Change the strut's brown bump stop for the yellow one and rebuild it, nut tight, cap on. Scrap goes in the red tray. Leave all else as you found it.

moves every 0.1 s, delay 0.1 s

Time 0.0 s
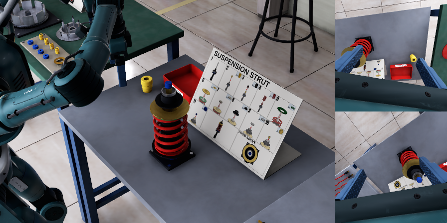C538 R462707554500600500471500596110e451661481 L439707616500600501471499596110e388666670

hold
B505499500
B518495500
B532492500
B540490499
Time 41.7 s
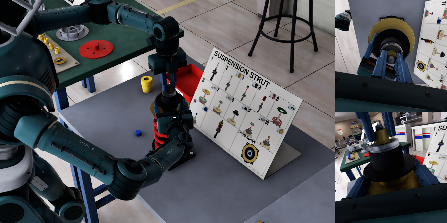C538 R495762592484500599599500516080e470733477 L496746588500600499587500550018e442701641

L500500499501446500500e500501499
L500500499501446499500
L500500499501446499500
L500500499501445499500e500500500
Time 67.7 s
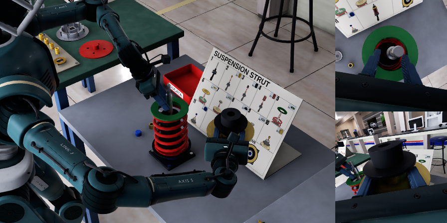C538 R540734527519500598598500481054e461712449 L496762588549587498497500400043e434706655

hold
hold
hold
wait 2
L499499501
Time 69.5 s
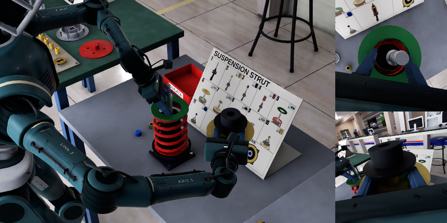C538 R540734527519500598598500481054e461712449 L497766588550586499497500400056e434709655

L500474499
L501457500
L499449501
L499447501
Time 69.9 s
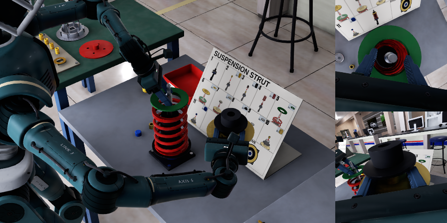C538 R540734527519500598598500481054e461712449 L497753587550586498497500400056e434703655

L498451503500499500500
L491462511500497500500
L483475522500496500500
L474493532500495500500
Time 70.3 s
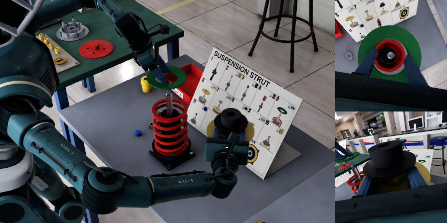C538 R540734526519500598598500481054e461712449 L494734591550587499499500400056e433693657

L469509539500494500500e469503531
L468522540500494500500e464508533
L469530537500494500500
L471535534500494500500
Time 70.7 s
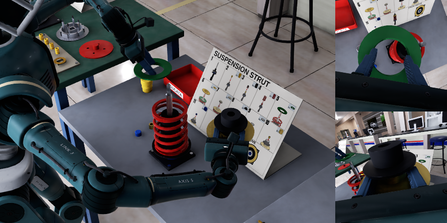C538 R540734527519500598598500481054e461712449 L482739607550586504508500400056e420694670

L473538532500494501500
L475540530500494501500
L477542528501494500500
L478544527501494500500
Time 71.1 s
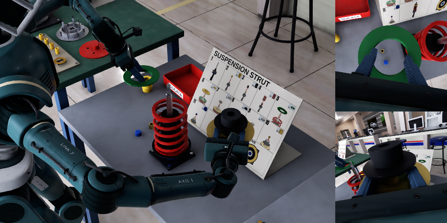C538 R540734527519500598598500481054e461712449 L472756621549587508517500401056e406702680

L478545526500494500500
L479546524500494500500
L481548523500494500500
L483549522500494500500
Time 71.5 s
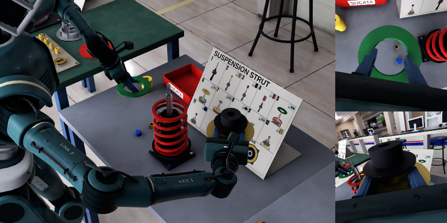C538 R540734527519500598598500481054e461712449 L463777632548587513526500403056e394710684

L483549520500494500500
L484549518500494500500
L486550517500494500500
L489548513500495500500e501517495
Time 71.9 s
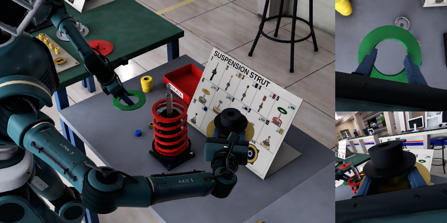C538 R540734527519500598598500481054e461712449 L457798641547587517534500406056e387717684

L492545508500496499500e506518493
L496534504
L498522501500499500500
L500510500
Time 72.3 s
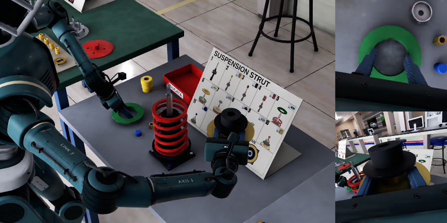C538 R540734527519500598598500481054e461712449 L454816645546587519539500408056e388725681

hold
L499501500
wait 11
L499501500500500500490
hold
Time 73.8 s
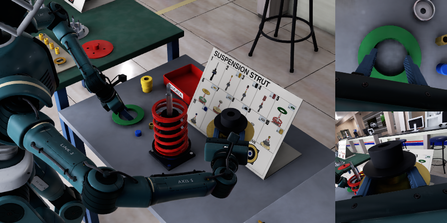C538 R540734527519500598598500481054e461712449 L455817644546587520539500408056e389726681

hold
hold
L500496500
L500485500500501500500
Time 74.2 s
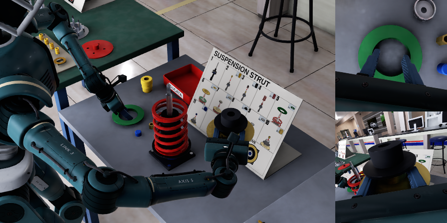C538 R540734527519500598598500481054e461712449 L454818644546587520539500408046e389726681

L501472498
L503460490500504500500
L506454481500507500500
L509454473500507500500
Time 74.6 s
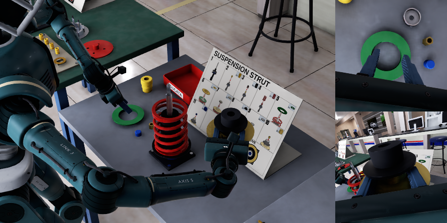C538 R540734527519500598598500481054e461712449 L455804641547587517535500406046e387722683

L511457468500507500500
L513460465500508500500
L514461463500508500500
L515463462500507500500e535491490
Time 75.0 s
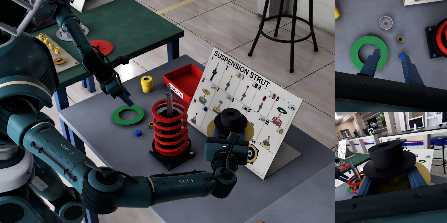C538 R540734527519500598598500481054e461712449 L460786627549587512524500403046e393717682

L517464461500507500500e539489487
L519466461500508500500
L520468460500508500500
L523470460499507500500
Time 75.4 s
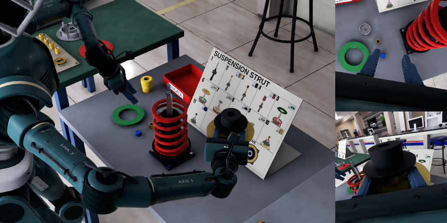C538 R540734527519500598598500481054e461712449 L467770610549587507513500401046e409713677

L525473461499507500500
L530477462500508500500
L534483466500507500500
L536494477500506500500
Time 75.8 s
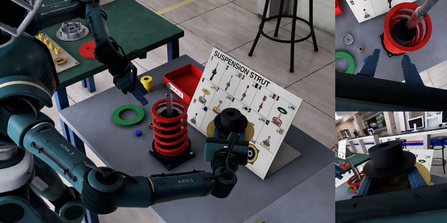C538 R540734527519500598598500481054e461712449 L479759593549587501502500400046e425708665

L536505489500504499500
L535513497
L531518499
L520522500
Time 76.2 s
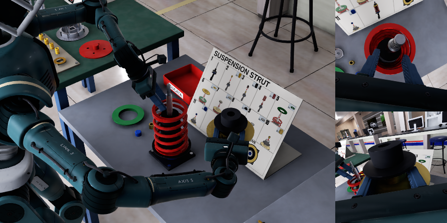C538 R540734527519500598598500481054e461712449 L494762588550587499497500400046e432709657

L508522501
L501514501
L500504501
hold
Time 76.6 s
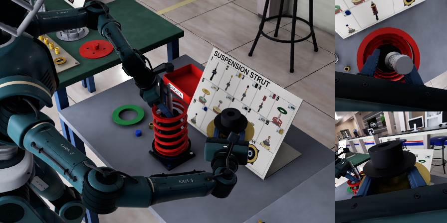C538 R540734527519500598598500481054e461712449 L498769587550586499497500400046e434713654

hold
L499503502500500500538
L500505503
L500504503
hold
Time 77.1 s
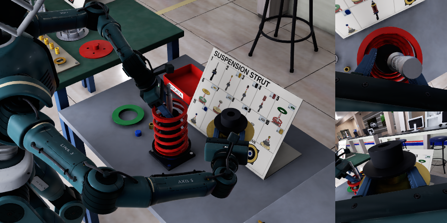C538 R540734527519500598598500481054e461712449 L498770588550586499497500400062e433713654

hold
L500497501500500500500
L500486501
L500470501
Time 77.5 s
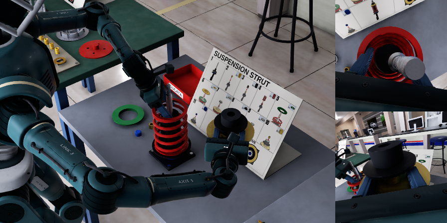C538 R540734527519500598598500481054e461712449 L498771588550587499497500400069e433714654

L501450500
L499439498
L499437498
L500438499
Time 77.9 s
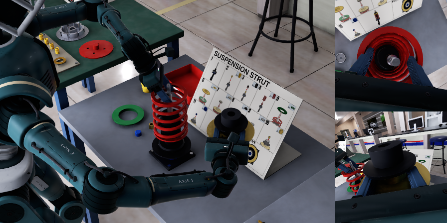C538 R540734527519500598598500481054e461712449 L498752589549587499497500400069e434706655

L501437500e501466498
L500436500e499466499
L499437499e499469497
L499439499e499471495
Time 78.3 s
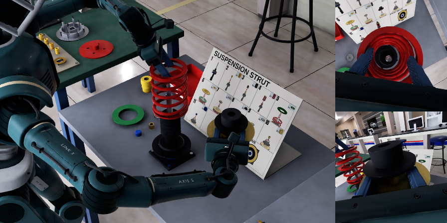C538 R540734527519500598598500481054e461712449 L498728589549587499497500400069e434692655

L500438500e498468493
L499439499e498471492
L501442493e501471485
L503451484
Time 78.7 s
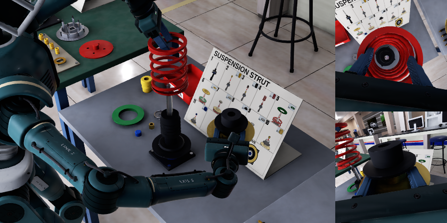C538 R540734527519500598598500481054e461712449 L498703588549587499497500400069e434680651

L505469473
L507489464
L508512461
L508528462
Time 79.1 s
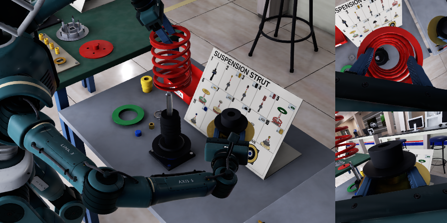C538 R540734527519500598598500481054e461712449 L501695576549587499497500400069e438673640

L506539467
L505543471
L503545475
L502547478e508520487
